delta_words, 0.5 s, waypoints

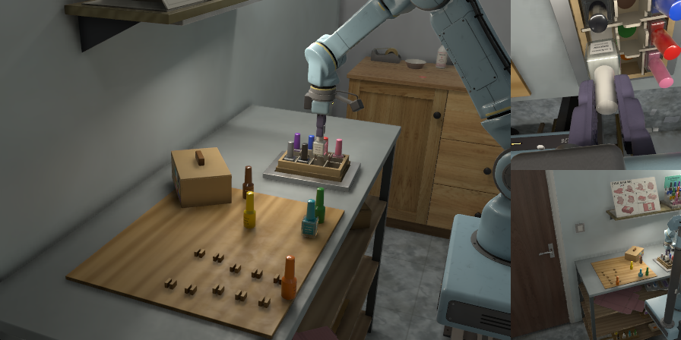R 174 498 1364, 0 100 0, 30 0 96, 16. Base. Camera 634, 1 41 91, 100 -2 0

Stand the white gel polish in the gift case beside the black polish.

R down 36 ccw 1 close 16 B500500500
